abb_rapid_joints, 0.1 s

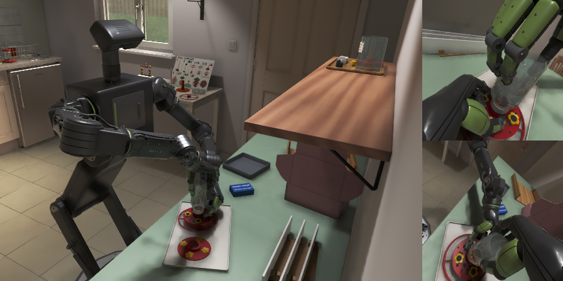R joints 102 33 -113 104 116 -38 -32, 423 -21 139, 0 0 -100, 3 100 0, 46, tips 16 17 124, 22 78 125, 4 79 126, -13 70 121, -27 72 109. L joints 28 38 -56 106 -126 29 -127, 429 -9 39, -16 -78 -60, -98 22 -2, 23, tips 20 -21 124, 18 -74 125, 6 -43 72, -10 -41 65, -21 -39 59. Torso joints 437. Base. Camera 945 -851 741, -46 80 -39, 86 51 4
T_ROB_R: MoveAbsJ [102.2,33.2,-113.5,104.3,115.7,-37.5,-32.2], vmax, fine, tool0;
T_ROB_R: g_MoveTo 46.2;
T_ROB_R: Set_thumb [15.6,16.9,124.4];
T_ROB_R: Set_index [21.5,77.7,125.5];
T_ROB_R: Set_middle [3.8,78.6,125.9];
T_ROB_R: Set_ring [-12.5,69.6,121.3];
T_ROB_R: Set_little [-27.2,72.2,109.3];
T_ROB_L: MoveAbsJ [28.2,37.8,-55.9,106.3,-126.3,29.5,-126.7], vmax, fine, tool0;
T_ROB_L: g_MoveTo 22.9;
T_ROB_L: Set_thumb [20.4,-20.8,124.0];
T_ROB_L: Set_index [18.0,-74.0,124.9];
T_ROB_L: Set_middle [6.2,-43.4,72.4];
T_ROB_L: Set_ring [-9.5,-40.8,64.8];
T_ROB_L: Set_little [-21.1,-39.3,58.8];
Set_torso [437.1];
Set_base [0.0,0.0,0.0];

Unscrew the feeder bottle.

T_ROB_R: MoveAbsJ [96.5,30.3,-105.7,94.8,126.1,-54.0,-58.8], vmax, fine, tool0;
T_ROB_R: g_MoveTo 31.7;
T_ROB_R: Set_thumb [18.3,57.1,110.3];
T_ROB_R: Set_index [20.4,51.4,118.6];
T_ROB_R: Set_middle [4.7,61.4,121.5];
T_ROB_R: Set_ring [-11.9,65.0,120.0];
T_ROB_R: Set_little [-27.1,72.0,109.3];
T_ROB_L: MoveAbsJ [28.1,37.5,-56.5,105.5,-126.7,30.8,-126.6], vmax, fine, tool0;
T_ROB_L: g_MoveTo 24.6;
T_ROB_L: Set_thumb [14.7,-20.2,124.1];
T_ROB_L: Set_index [14.7,-77.1,125.3];
T_ROB_L: Set_middle [6.3,-43.7,72.0];
T_ROB_L: Set_ring [-9.6,-40.8,64.0];
T_ROB_L: Set_little [-20.9,-39.4,58.9];
Set_torso [434.2];
Set_base [0.0,0.1,0.0];
